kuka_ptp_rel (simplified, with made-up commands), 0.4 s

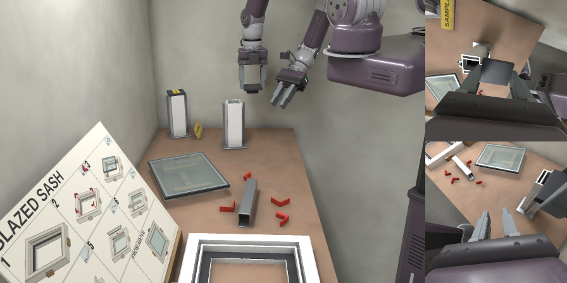R joints -19 38 61 61 83 47 23, 393 95 171, -10 73 -68, 98 18 5, 28. L joints -8 42 21 86 0 30 154, 491 128 222, 0 -1 -100, -55 -83 0, 62. Torso joints 929. Base. Camera -539 1037 579, 75 -54 -38, -59 -81 -3

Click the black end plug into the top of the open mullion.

R: PTP_REL {A1 -0.16, A2 1.97, A3 -1.46, A4 -1.55, A5 -1.45, A6 0.37, A7 0.91}
L: PTP_REL {A1 7.47, A2 4.58, A3 -1.77, A4 -5.47, A5 0.34, A6 2.91, A7 -6.13}
L: GRIP(52.0)
